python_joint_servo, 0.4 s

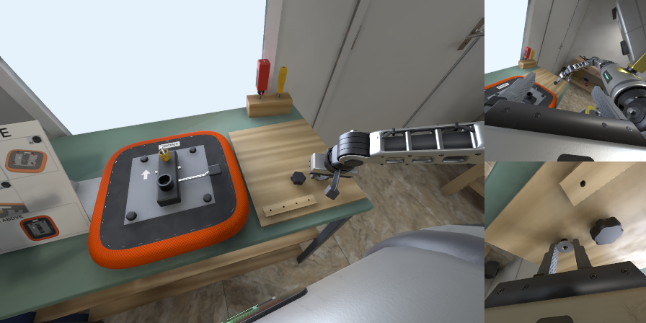R joints 48 83 -84 122 42 -59 85, 346 -383 33, 30 -16 -94, 48 88 0, 30. L joints 1 44 48 122 -41 92 -24, 277 279 416, 21 -98 -7, -96 -22 17, 110. Torso joints 469. Base. Head -21 50. Camera 112 -28 517, 60 -23 -77, -36 -93 0
right.servo_j([0.838, 1.452, -1.470, 2.137, 0.736, -1.036, 1.478])
right.gripper.move(0.030)
left.servo_j([0.026, 0.765, 0.837, 2.127, -0.720, 1.603, -0.413])
left.gripper.move(0.110)
torso.move(0.469)
base.move(0.000, 0.000, 0.000)
head.move(-0.371, 0.873)

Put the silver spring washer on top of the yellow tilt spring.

right.servo_j([0.876, 1.495, -1.429, 2.194, 0.807, -1.079, 1.415])
right.gripper.move(0.000)
